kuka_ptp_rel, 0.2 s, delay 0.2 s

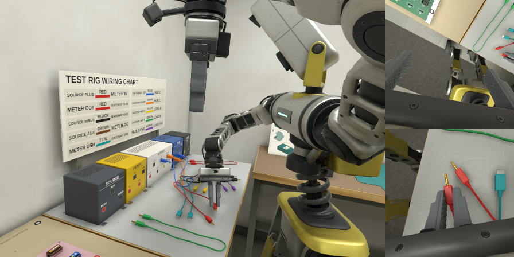R joints 50 54 -82 129 71 -59 -30, 273 -80 47, -8 49 -87, 99 17 0, 11. L joints 139 54 -102 106 -54 109 -125, 343 242 423, 0 0 -100, 0 -100 0, 110. Torso joints 480. Base. Camera 329 635 453, 5 -98 -20, -100 -7 6

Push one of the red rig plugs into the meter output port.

R: PTP_REL {A1 -1.52, A2 0.68, A3 3.11, A4 3.02, A5 -7.39, A6 -2.27, A7 16.91}
R: GRIP(0.0)
